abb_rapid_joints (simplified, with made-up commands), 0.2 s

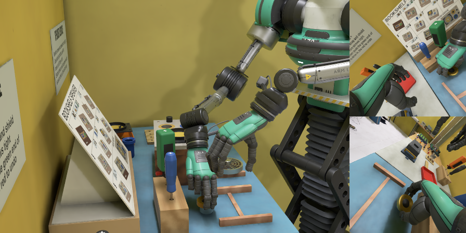R joints 35 10 -45 69 50 -58 -37, 501 32 42, 1 0 -100, 41 91 0, 44, tips 14 17 124, 24 76 125, 6 76 125, -10 43 57, -22 42 51. L joints 85 56 -98 99 69 -43 26, 542 186 204, 0 0 -100, -90 44 0, 56, tips 15 -11 124, 21 -82 125, 4 -82 125, -13 -83 122, -28 -84 109. Torso joints 372. Base. Camera 1107 858 593, -50 -81 -30, -85 53 -2
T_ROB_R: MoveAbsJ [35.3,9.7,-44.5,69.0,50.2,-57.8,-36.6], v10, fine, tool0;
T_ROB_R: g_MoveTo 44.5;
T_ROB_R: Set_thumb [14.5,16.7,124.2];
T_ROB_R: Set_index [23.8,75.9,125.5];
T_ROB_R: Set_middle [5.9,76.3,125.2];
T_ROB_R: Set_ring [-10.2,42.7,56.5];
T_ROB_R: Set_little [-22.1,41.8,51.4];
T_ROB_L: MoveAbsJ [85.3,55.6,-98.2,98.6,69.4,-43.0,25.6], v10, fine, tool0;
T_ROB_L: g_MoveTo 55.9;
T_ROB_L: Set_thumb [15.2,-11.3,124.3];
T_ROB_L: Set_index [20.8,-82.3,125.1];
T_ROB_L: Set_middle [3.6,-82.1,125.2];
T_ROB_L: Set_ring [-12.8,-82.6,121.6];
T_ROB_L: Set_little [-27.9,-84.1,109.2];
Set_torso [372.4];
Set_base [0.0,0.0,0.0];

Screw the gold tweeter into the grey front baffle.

T_ROB_R: MoveAbsJ [35.9,11.3,-43.9,74.7,49.6,-61.8,-32.8], v150, fine, tool0;
T_ROB_R: g_MoveTo 29.6;
T_ROB_R: Set_thumb [15.5,34.3,121.2];
T_ROB_R: Set_index [22.8,65.9,123.5];
T_ROB_R: Set_middle [5.9,68.5,123.1];
T_ROB_R: Set_ring [-10.4,42.6,56.5];
T_ROB_R: Set_little [-21.7,41.3,51.7];
T_ROB_L: MoveAbsJ [85.3,55.7,-98.2,98.6,69.3,-43.0,25.7], v10, fine, tool0;
T_ROB_L: Set_thumb [15.2,-11.4,124.3];
T_ROB_L: Set_middle [3.7,-82.8,125.1];
T_ROB_L: Set_ring [-12.7,-82.0,121.7];
T_ROB_L: Set_little [-27.9,-84.3,109.2];
Set_base [-0.1,0.2,0.0];
